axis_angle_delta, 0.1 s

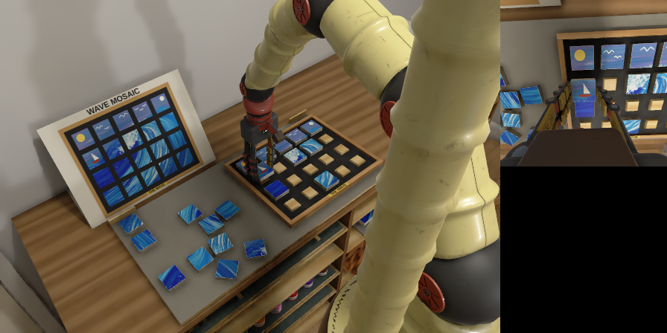R 660 62 78, 0 0 -100, 32 -95 0, 50. Base. Camera -160 341 940, 68 -20 -70, -33 -94 -5

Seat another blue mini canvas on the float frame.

position: 0.0 0.0 0.1; rotation: 0.72 0.37 -0.58 0.2; gripper: 4.6
base: 0.0 0.0 0.0
